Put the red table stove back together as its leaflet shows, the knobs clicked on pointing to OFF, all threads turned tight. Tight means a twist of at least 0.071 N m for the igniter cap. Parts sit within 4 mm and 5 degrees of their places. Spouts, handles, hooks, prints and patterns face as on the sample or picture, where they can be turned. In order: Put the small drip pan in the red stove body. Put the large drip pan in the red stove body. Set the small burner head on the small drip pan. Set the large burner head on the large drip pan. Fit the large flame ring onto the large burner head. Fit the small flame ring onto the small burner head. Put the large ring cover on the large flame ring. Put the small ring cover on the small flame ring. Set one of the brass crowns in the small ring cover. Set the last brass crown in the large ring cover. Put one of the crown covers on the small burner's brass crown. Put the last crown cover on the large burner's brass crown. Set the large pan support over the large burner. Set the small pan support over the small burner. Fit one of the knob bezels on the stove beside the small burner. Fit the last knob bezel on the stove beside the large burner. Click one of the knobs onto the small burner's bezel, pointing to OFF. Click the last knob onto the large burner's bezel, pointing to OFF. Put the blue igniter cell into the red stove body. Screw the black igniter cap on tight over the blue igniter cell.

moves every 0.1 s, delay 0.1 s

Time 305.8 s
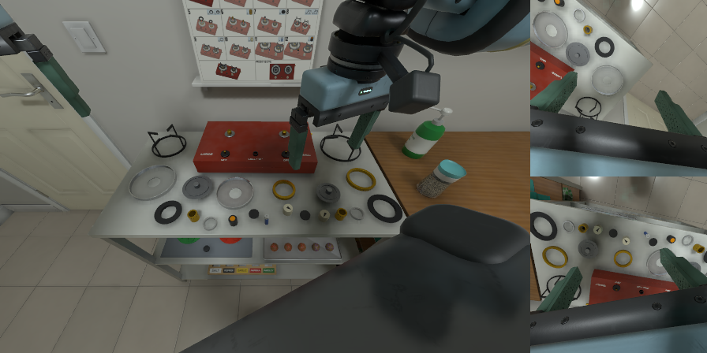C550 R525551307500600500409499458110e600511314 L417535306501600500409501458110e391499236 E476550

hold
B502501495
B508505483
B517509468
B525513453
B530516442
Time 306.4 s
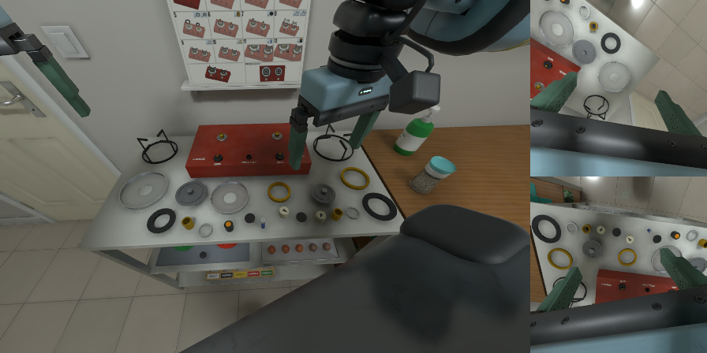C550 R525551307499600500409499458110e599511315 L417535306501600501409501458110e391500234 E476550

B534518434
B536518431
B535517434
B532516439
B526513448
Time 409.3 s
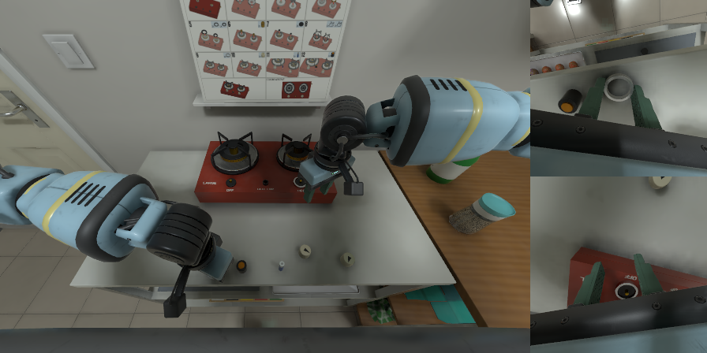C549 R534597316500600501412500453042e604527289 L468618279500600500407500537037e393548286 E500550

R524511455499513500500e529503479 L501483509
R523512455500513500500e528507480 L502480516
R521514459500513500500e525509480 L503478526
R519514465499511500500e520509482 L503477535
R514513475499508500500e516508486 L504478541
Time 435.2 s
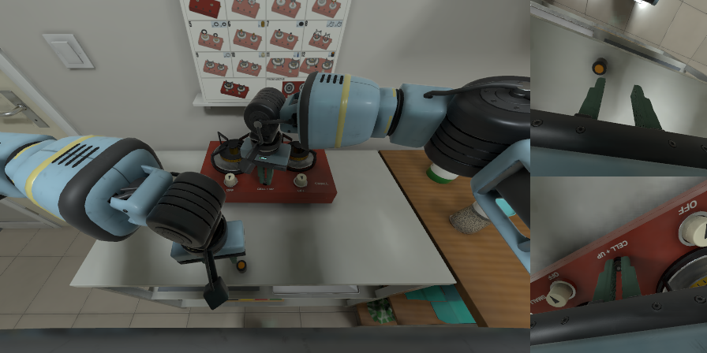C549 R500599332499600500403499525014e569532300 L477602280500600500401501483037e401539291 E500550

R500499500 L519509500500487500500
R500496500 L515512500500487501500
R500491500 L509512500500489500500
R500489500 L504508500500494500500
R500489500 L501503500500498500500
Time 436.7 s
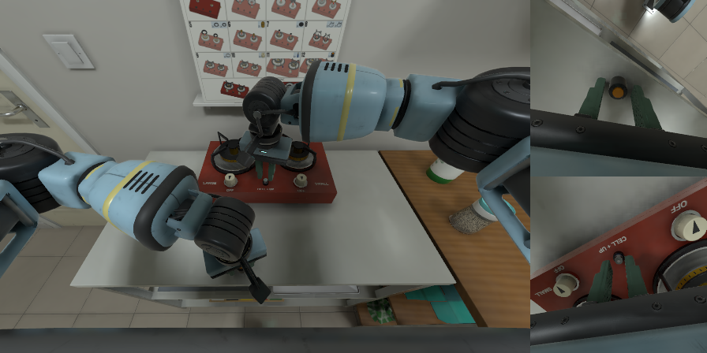C549 R500594332499600500403499525019e569530300 L485616280500600500408500460037e411549294 E500550

hold
hold
hold
R506499498 L500500500500500500463
R513497496
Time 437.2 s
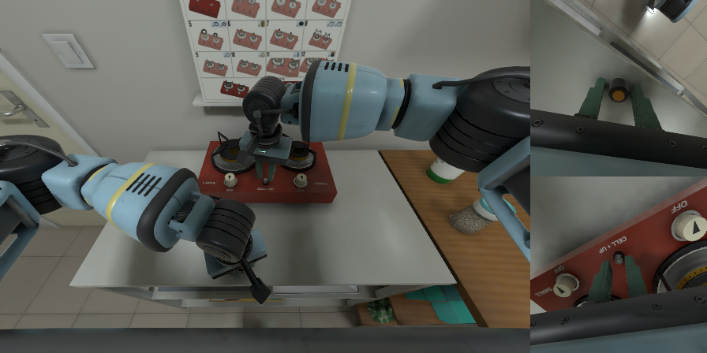C549 R500594332499600500403499525019e569530300 L485617280499600500408500460037e411549294 E500550

R521494494
R528492492
R535490490
R541488487 L500499500
R545487486e543490484 L501494501
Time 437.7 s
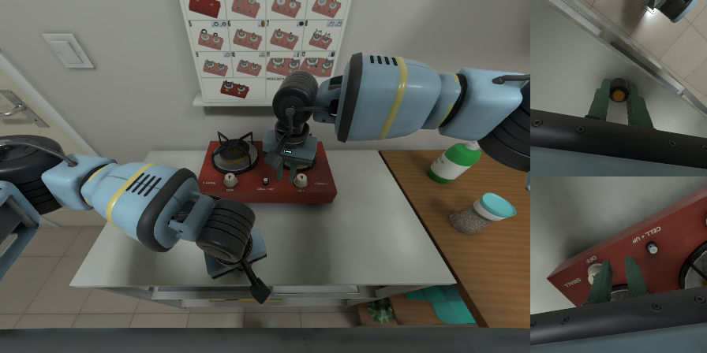C549 R515590328499600501403499525019e583527297 L485617280500600500408500460023e411549294 E500550

R547487486e543491481 L501488504
R548488485e542492478 L503485513500497500500
R548488485 L506483522500492500500
R548488486 L508479530500488500500
R549488485499501499500 L510478535501484500500
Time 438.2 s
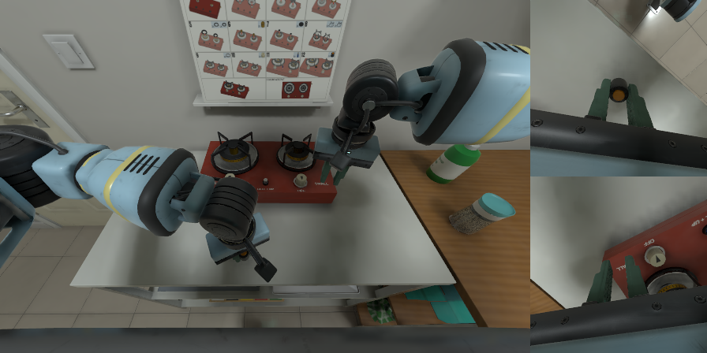C549 R541583320499600501403499525019e607523286 L487610287500600500412500453023e411546294 E500550

R549488485 L511478539501482500500
R547490485 L511480539500483500500
R544492486 L511481540500483500500e514487504
R540493488e524501469 L511481542501482500500
R530497491 L511482542501482500500
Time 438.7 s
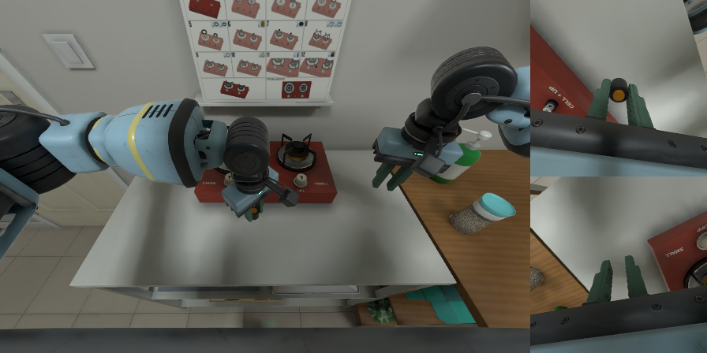C549 R567577312499600500403499525019e627525268 L492598308500600500432500427023e416539296 E500550

R520501494 L511485542500482500500
R510502498 L511490541500483500500
L510494538501485500500
L507502527501488500500
L504508516501492500500
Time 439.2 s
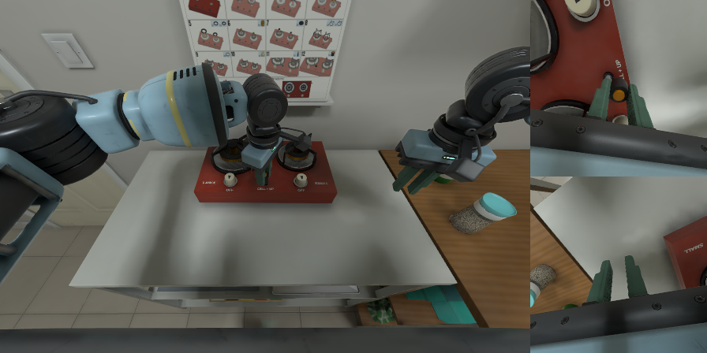C549 R575577309500600500403500525019e633525260 L498591330500600500458500409023e427536298 E500550

L502507507501496500500
hold
hold
hold
L500501500
L499502500e500497500
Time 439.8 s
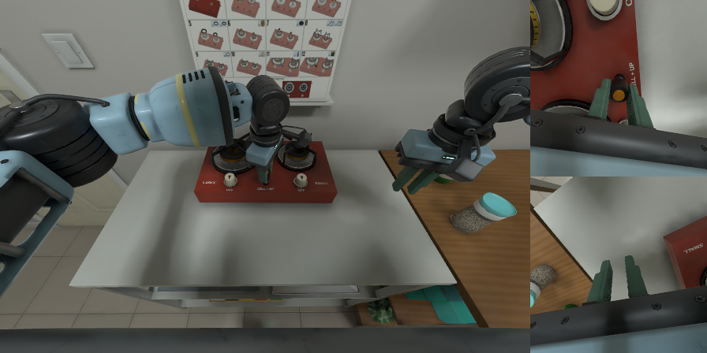C549 R574577309500600500403500525019e633525261 L499594333500600501463501407023e430538298 E500550

L499503499499500500500
L500504499
L500506499
L500505500
L500505500
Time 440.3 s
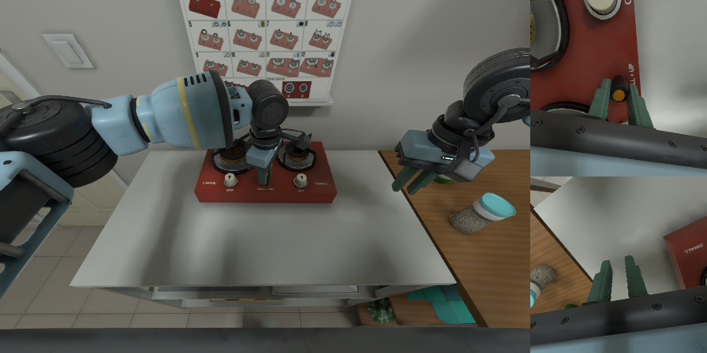C549 R574578310500600500403500525019e633525261 L498596332500600500463500407023e430538298 E500550

L500505500
L500505500
L500505500
L500505500
hold
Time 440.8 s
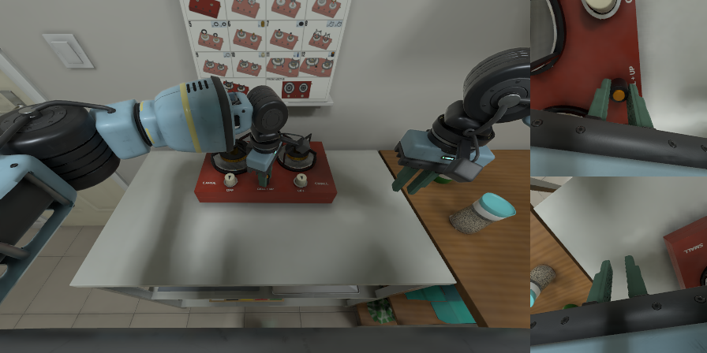C549 R574578310500600500403500525019e633525261 L498599333500600500463500407023e430540298 E500550

hold
L500503500500500500500
hold
L500500500
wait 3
L500501500500523500507
L500503500500545500500
L500503500500553500500e500501500
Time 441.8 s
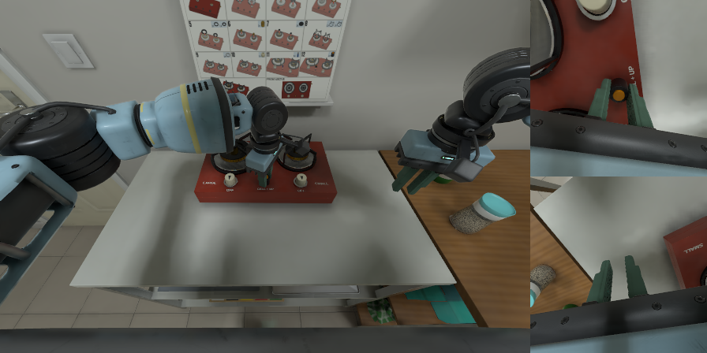C549 R574578310500600500403500525019e633525261 L498599333500600500442500419023e430541298 E500550

L500503500500554500500
L499503500500554500500
L499503500500554500500e499500500
L499503500500555501500
L499503499500554501500
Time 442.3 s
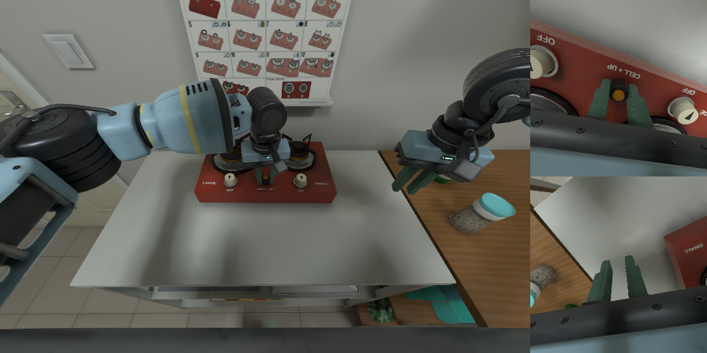C549 R574578310500600500403500525019e633526261 L499599333500600500400500507023e430540298 E500550

L499503500500554500500e499501500
L499503500500554500500
L499503500500554501500
L499503500500554501500e501500500
L499503500500555500500
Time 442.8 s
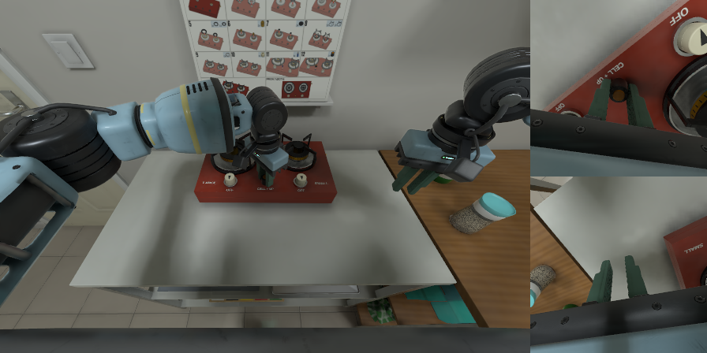C549 R574577310500600500403500525019e633525261 L499599333500600500444500583023e430541298 E500550

L498503500500555500500
L498503500500555501500e500500500
L498503500501554501500
L499503500501554500500
L499503500500554501500e501500500
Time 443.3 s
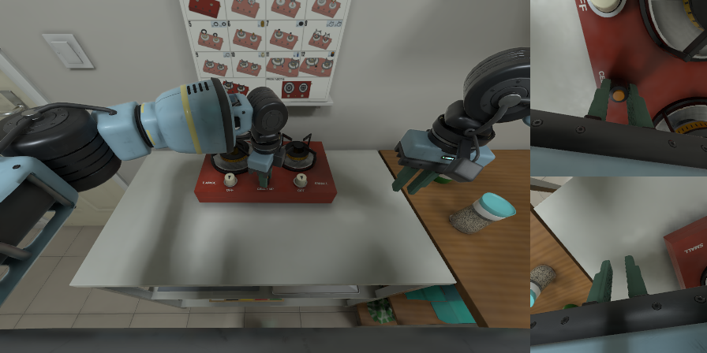C549 R574577310500600500403500525019e633525261 L499599332500600500552500585023e429541298 E500550

L499503501500554501500
L499503501500554500500
L499503501501554500500e499500500
L499503501501554500500
L499503501500554500500
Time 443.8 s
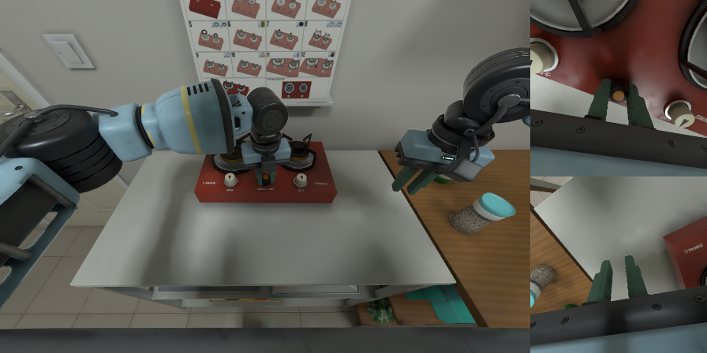C549 R574578310500600500403500525019e633526261 L499599333500600500599500511023e430541299 E500550

L499503501500554500500e499500500
L499503501501554500500
L499503501500551500500
L500503501500532500500
hold
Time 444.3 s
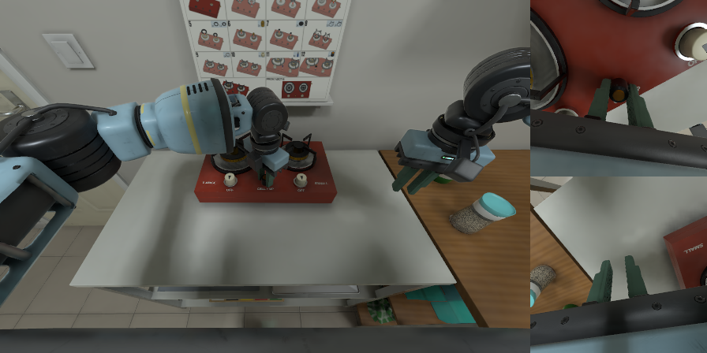C549 R574577310500600500403500525019e633525261 L498599332500600500562500421023e430541299 E500550

hold
L500503500500500500500
L500500500
hold
hold
hold
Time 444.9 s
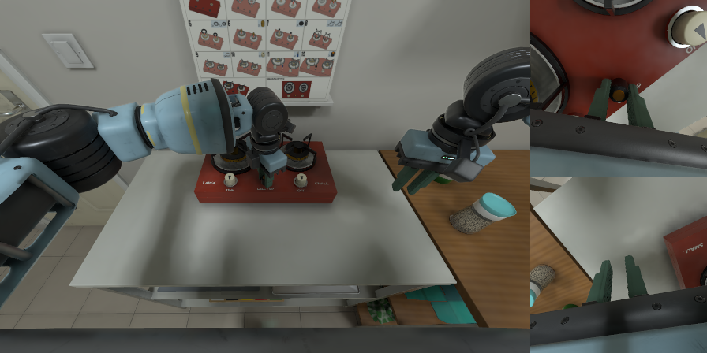C549 R574577310500600500403500525019e633525261 L498599332500600500554500416023e430541298 E500550

L500501501500499500511
L500502500500495500500
L500502500500477500500
L500500500500457500500
L500500500500448500500e500499500
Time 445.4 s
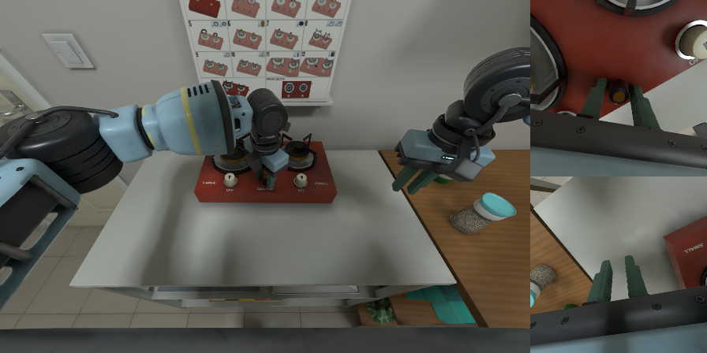C549 R574577310500600500403500525019e633525261 L498600333500600500573500432034e430542298 E500550

L500500500500446500500
L500500500500445500500
L500500500500446500500e500499500
L500500500500445500500
L500499500501445500500
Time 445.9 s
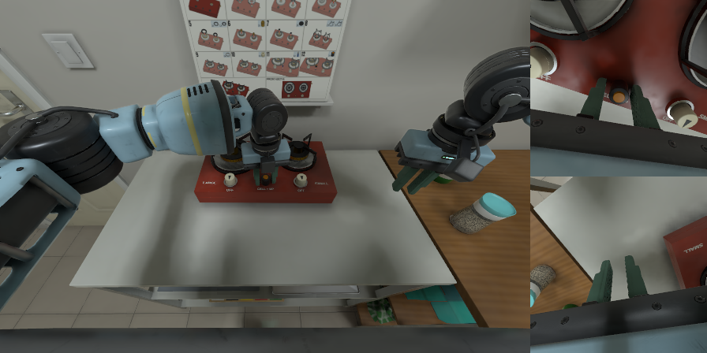C549 R574577310500600500403500525019e633525261 L498599333500600500593500537034e430542298 E500550

L500500500500445500500e500499500
L500500500500445500500
L500500500500446500500
L500500499500445500500e500500500
L500500500500445500500
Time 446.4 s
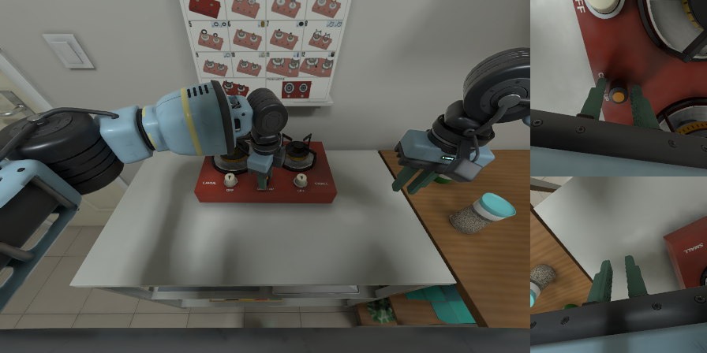C549 R574578310500600500403500525019e633525261 L498600332500600500515500599034e430542298 E500550

L500500500500445500500e500499500
L500500500500445499500
R500500500 L500499500500445499500
L499500500500445500500e500499500
L500500500500445500500
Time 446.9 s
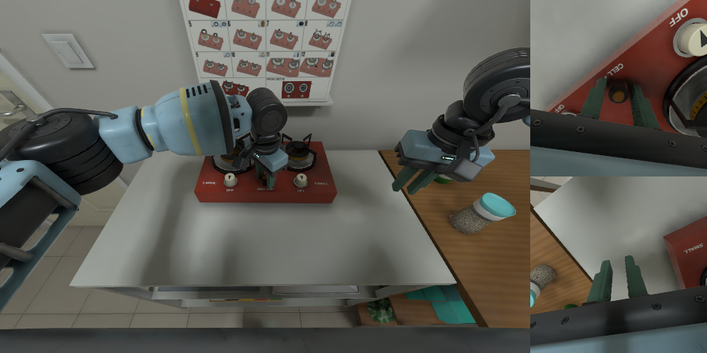C549 R574578310500600500403500525019e633525261 L498599332500600500422500562034e429542298 E500550

L501499500500446500500
L500500500500446500500e500499500
L500500501500445500500
L500500500500446499500
L500500499500446499500e498499500
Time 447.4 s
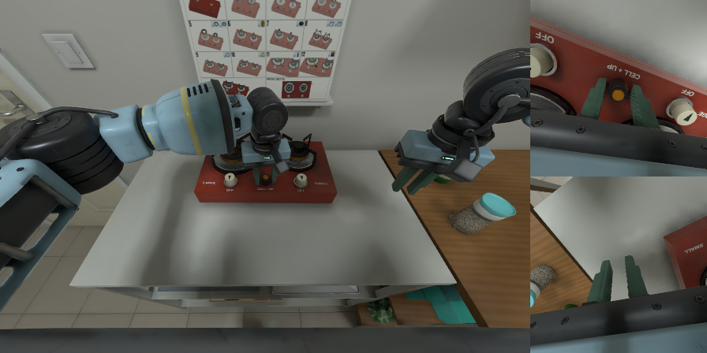C549 R574578310500600500403500525019e633526261 L498599333500600500403500474034e430542298 E500550

L500500500500445500500
L500499501500445500500
L500500500500446500500e500500500
L500500500500445500500
L500500500500449500500
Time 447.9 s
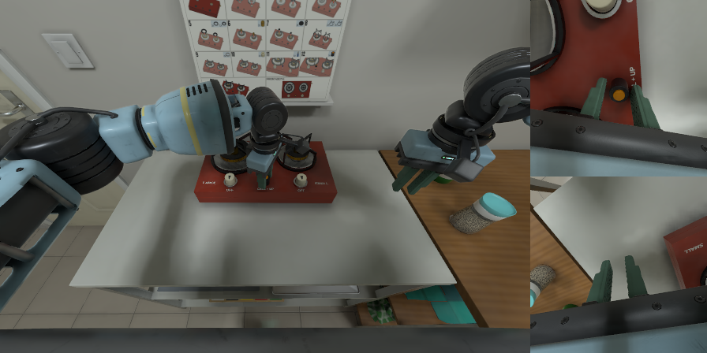C549 R574577309500600500403500525019e633525261 L498599333500600500473500404034e430542298 E500550

L500500500500468500500
hold
hold
hold
L500500500500501500485
L500500500500505500500e500496500
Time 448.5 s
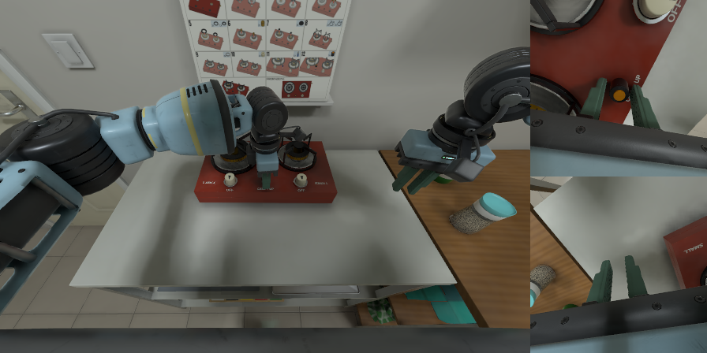C549 R574577309500600500403500525019e633525261 L498599333500600500512500401034e430543298 E500550

L500500500500523500500e500496500
L500500500500543500500
L500500500500553500500
L500500500500554500500e499498500
L500500500500554500500
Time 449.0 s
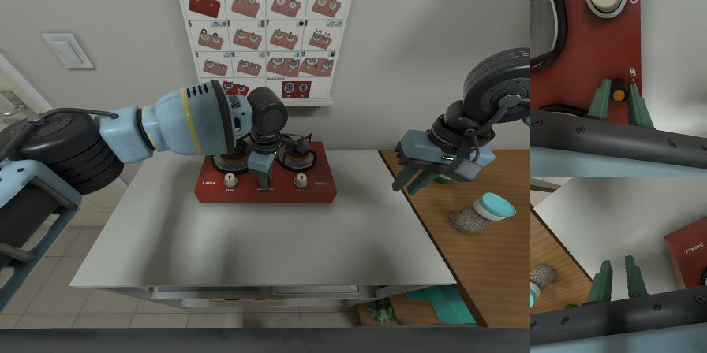C549 R574578310500600500403500525019e633525261 L498599332500600500458500409023e430543298 E500550

L500500500500555500500
L500500500500555500500e500499500
L500500500500555500500
L499500500500555500500
L499500500500555500500e499498500
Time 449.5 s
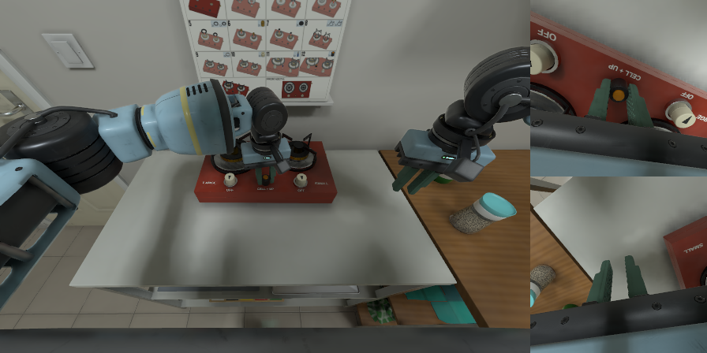C549 R574577310500600500403500525019e633525261 L499599333500600500400500490023e430542298 E500550

L499500500500555501500
L499500500500554501500
L499500500500555500500
L499500500500555500500e500498500
L499500500500555501500
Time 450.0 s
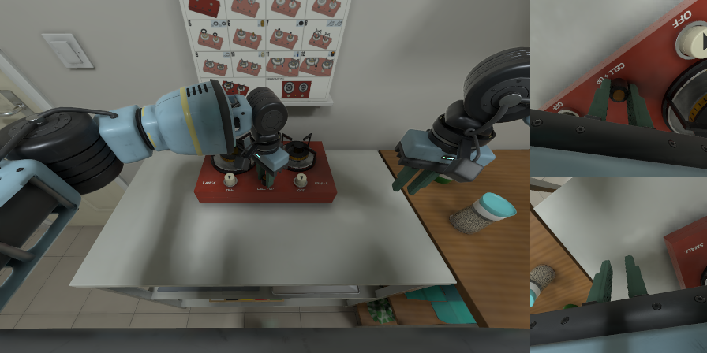C549 R574577309500600500403500525019e633525261 L499599333501600500441500581023e429542298 E500550

L499500500501555501500
L499500500500555500500e499498500
L499500500500554500500
L499500500501555501500
L499500500501555500500
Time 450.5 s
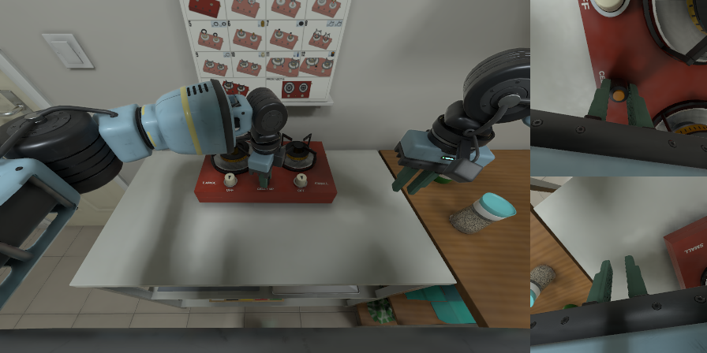C549 R574578310500600500403500525019e633525261 L499599332500600500540500592023e430542298 E500550

L499500501500555500500e500498500
L499500501500555501500
L499500501501555500500
L499500501501555500500e498498500
L499500501500555500500
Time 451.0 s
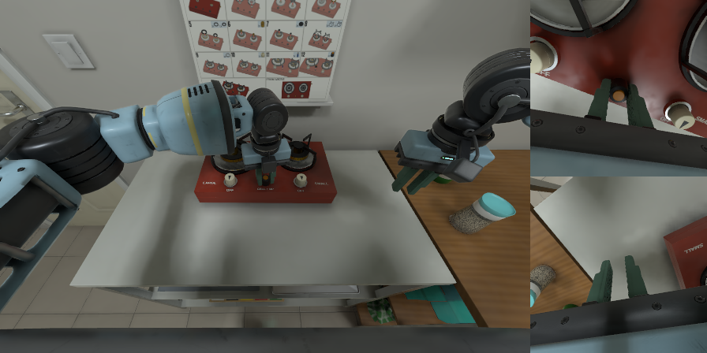C549 R574578310500600500403500525019e633526261 L499600332500600500599500512023e430542298 E500550

L499500501500555500500
L499500501501555500500e499498500
L500500501500551500500
L500500501500532500500
L500500500501511500500
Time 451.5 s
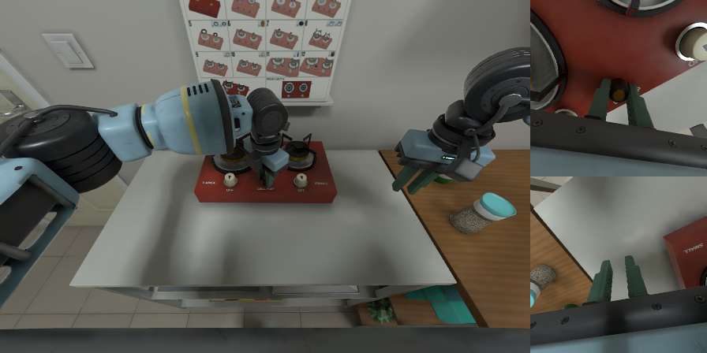C549 R574577310500600500403500525019e633525261 L498599332500600500557500418023e430541298 E500550

hold
hold
L500500500500499500511
L500500500500495500500
L500500500500478500500
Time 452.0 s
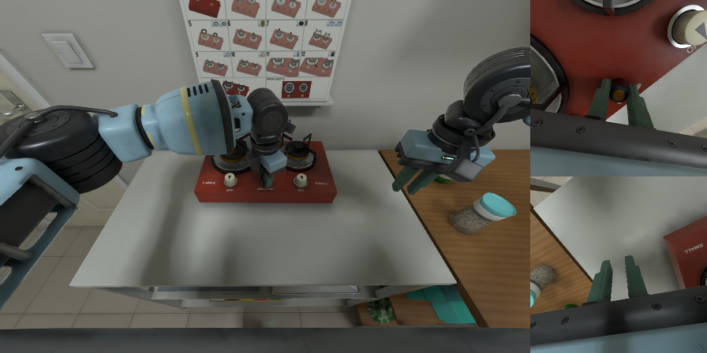C549 R574577310500600500403500525019e633525261 L498599332500600500554500416029e430541298 E500550

L500500500500460500500e500499500
L500500500500451500500
L500499500500449500500
L500500500500449500500e500499500
L500500500500449500500
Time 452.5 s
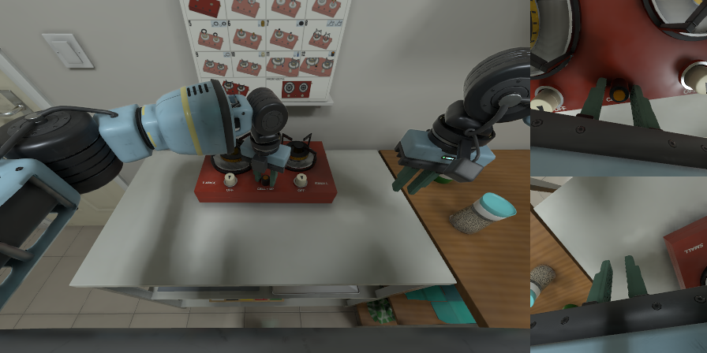C549 R574577309500600500403500525019e633525261 L498599332500600500596500472034e430542298 E500550

L500500500501448500500
L500500500501449500500e500499500
L500500500500449500500
L500500500500449499500
L500501500500449499500e499500500
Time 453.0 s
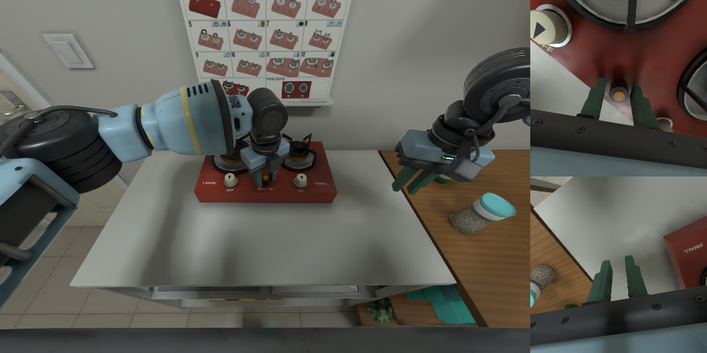C549 R574578310500600500403500525019e633525261 L498599333500600500577500563034e430542298 E500550

L500500500500449500500
L500499500500449500500
L500500500500448500500e500500500
L500500500499449500500
L500500500500449500500e500499500
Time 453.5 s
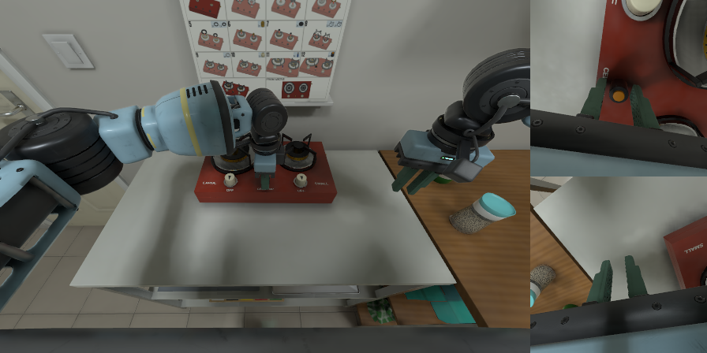C549 R574578310500600500403500525019e633526261 L498599332500600500491499600034e429542298 E500550

L500500500500449500500
L500500500500449499500
L500500500500449499500e499499500
L500500500500449500500
L500500500500449500500
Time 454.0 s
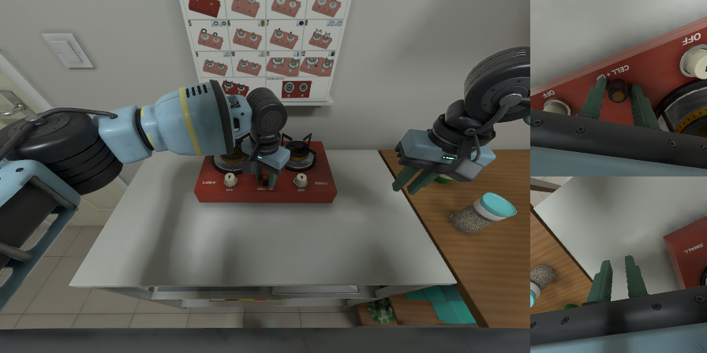C549 R574577309500600500403500525019e633525261 L498599332500600500412500548034e429542298 E500550

L500501500500448500500e500500500
L500500500500448500500
L500499500500448500500
L500500500500449499500e499500500
L500500500500452499500
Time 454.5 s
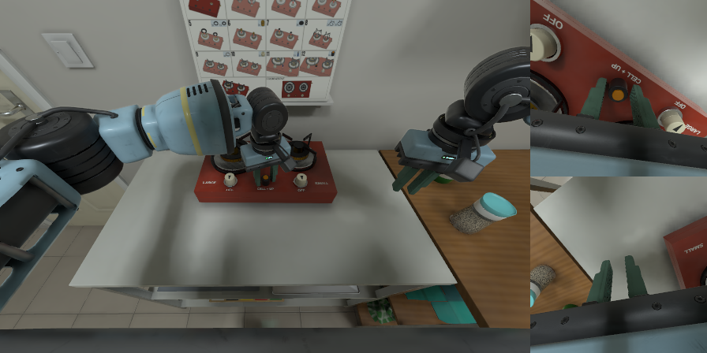C549 R574577309500600500403500525019e633525261 L498599332500600500411500454034e430542298 E500550

L500500500500470500500
hold
hold
hold
L500500500500501500485
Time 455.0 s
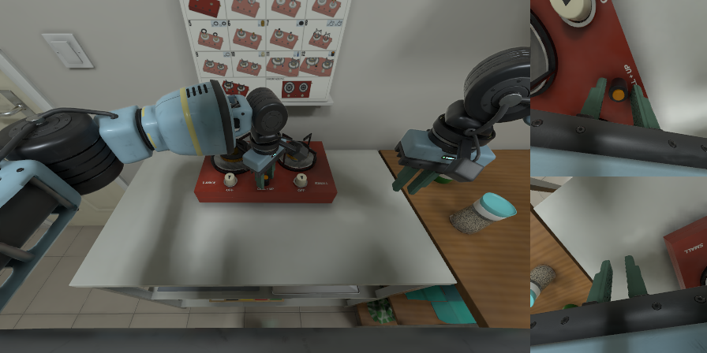C549 R574577309500600500403500525019e633525261 L498599332500600500441500419034e430542298 E500550

L500500500500504500500
L500500500500517500500
L500500500500530500500
L500500500500537500500e500497500
L500500500500539500500
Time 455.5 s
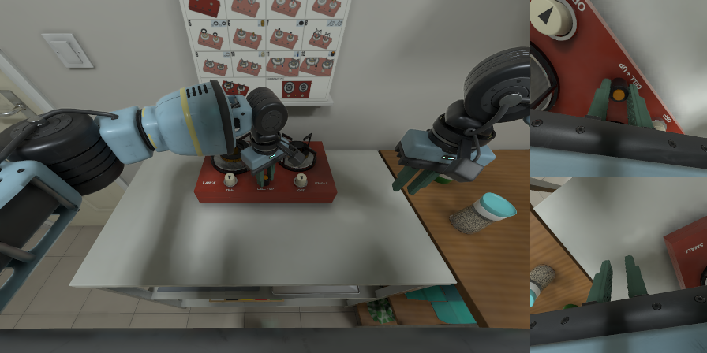C549 R574577309500600500403500525019e633525261 L498599333500600500419500442023e430543298 E500550

L500500499500539500500
L500500499500539500500
L499500499500540500500e499498500
L499500499500539500500
L499500499500539500500
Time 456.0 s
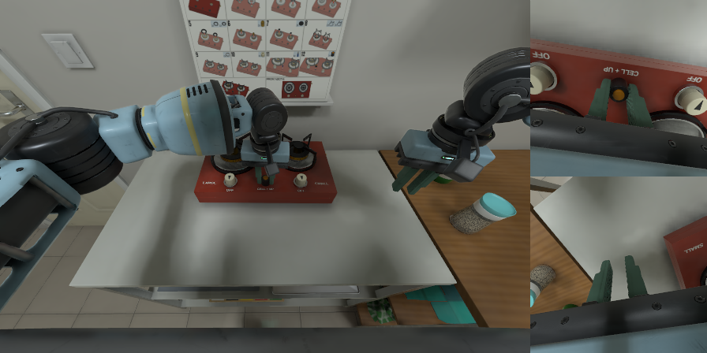C549 R574578310500600500403500525019e633525261 L499599333500600500401500513023e429542298 E500550

L499500499500539501500
L499500499500539501500
L499500499500539500500e499498500
L499500499500540500500
L499500500500540501500
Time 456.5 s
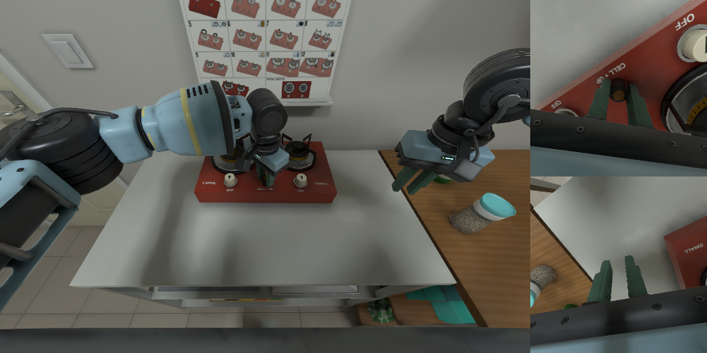C549 R574578310500600500403500525019e633526261 L499600333501600500436500577023e429542298 E500550

L499500500500539501500
L498500500500539500500e498498500
L498500500500539500500
L498500500500539501500
L498500500500540501500
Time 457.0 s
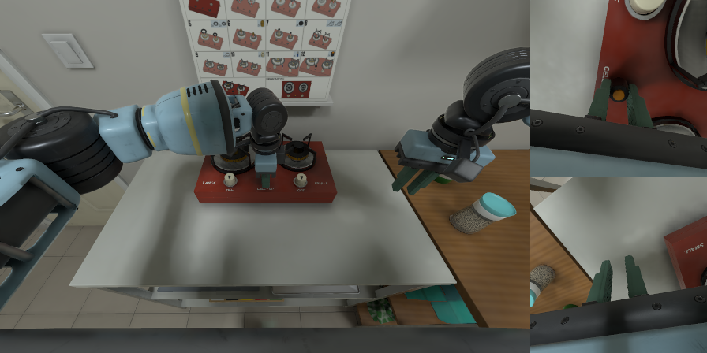C549 R574578309500600500403500525019e633525261 L499599332500600500505500600023e429542298 E500550

L498500500500537500500e499498500
L500500500500490500500
hold
hold
hold
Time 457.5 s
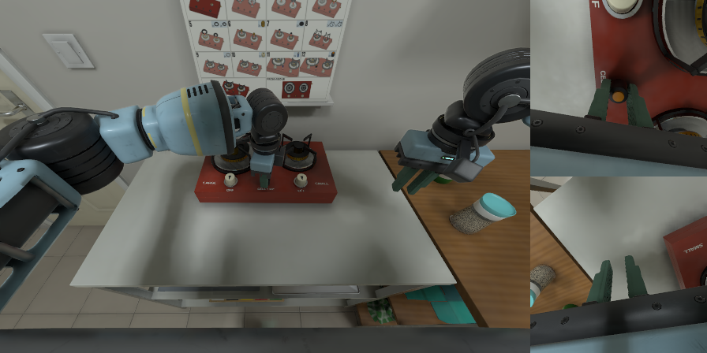C549 R574578310500600500403500525019e633525261 L498600333500600500519500598023e430542298 E500550

hold
L501500500500516500500
L501500500500533500500
L501500499500539500500
L501500499500537500500
L501500499500524500500
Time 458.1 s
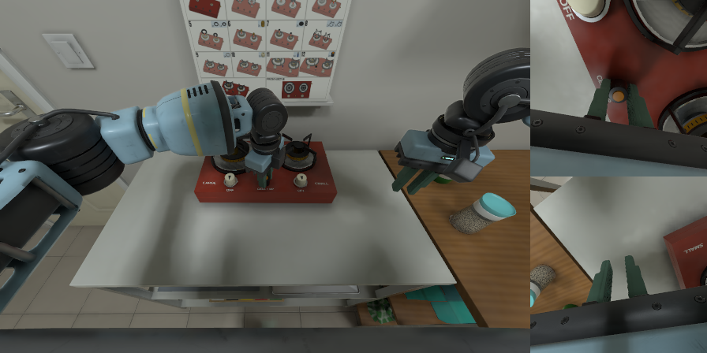C549 R574578310500600500403500525019e633525261 L498600333500600500554500584024e430543298 E500550

L500500500
hold
hold
R500500500500500500540 L500500500500502500540
R500500500500500500540 L500500500500502500540
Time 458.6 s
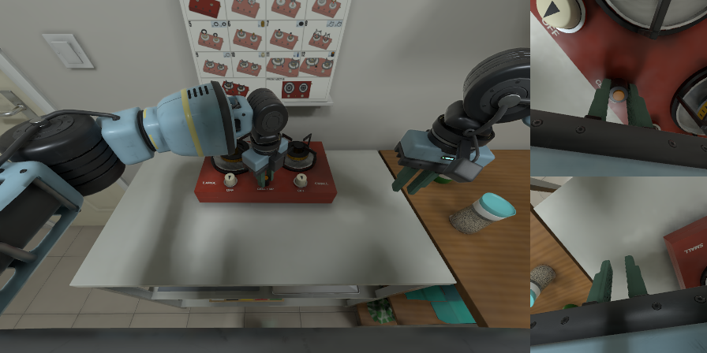C549 R574578310500600500403500525025e633525261 L499600332500600500570500572029e430543298 E500550

R500500500500500500540 L500500500500501500540
R500500500500500500531 L500500500500500500527
hold
hold
L500497500e499494500
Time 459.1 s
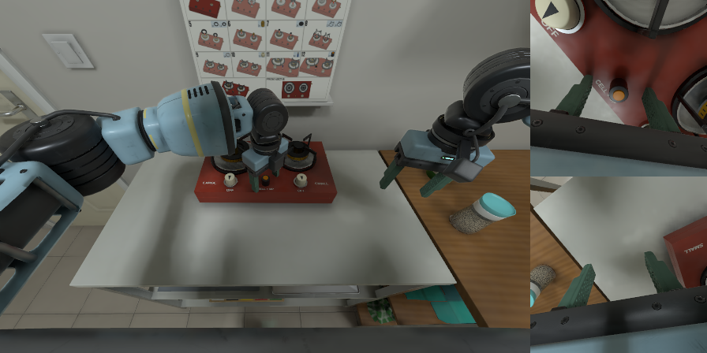C549 R574578310500600500403500525070e633525261 L499600332500600500570500571070e430543298 E500550

L500491500
L497484499
L492479497
L481480493
L468486486
